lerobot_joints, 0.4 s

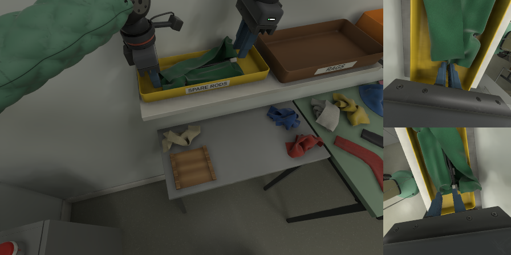R joints 83 29 -76 99 85 -90 -22, 799 7 457, 5 17 -98, 100 1 6, 25. L joints 81 49 -81 102 87 -90 -36, 798 237 397, 1 -7 -100, -100 -2 0, 7. Torso joints 846. Base. Camera 417 211 748, 52 -9 -85, -21 -98 -3
{"right_j1.pos": 82.5, "right_j2.pos": 29.0, "right_j3.pos": -76.5, "right_j4.pos": 98.6, "right_j5.pos": 85.2, "right_j6.pos": -90.1, "right_j7.pos": -22.5, "right_grip.pos": 23, "left_j1.pos": 81.2, "left_j2.pos": 48.6, "left_j3.pos": -80.6, "left_j4.pos": 101.9, "left_j5.pos": 86.6, "left_j6.pos": -90.1, "left_j7.pos": -36.3, "left_grip.pos": 7, "t1.pos": 846.5, "forward.pos": 0.0, "left.pos": 0.0, "turn_left.pos": 0.0}

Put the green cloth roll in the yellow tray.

{"right_j1.pos": 82.5, "right_j2.pos": 29.0, "right_j3.pos": -76.5, "right_j4.pos": 98.6, "right_j5.pos": 85.2, "right_j6.pos": -90.1, "right_j7.pos": -22.5, "right_grip.pos": 23, "left_j1.pos": 81.1, "left_j2.pos": 48.6, "left_j3.pos": -80.7, "left_j4.pos": 101.9, "left_j5.pos": 86.6, "left_j6.pos": -90.1, "left_j7.pos": -36.3, "left_grip.pos": 2, "t1.pos": 846.4, "forward.pos": -0.1, "left.pos": 0.0, "turn_left.pos": 0.0}
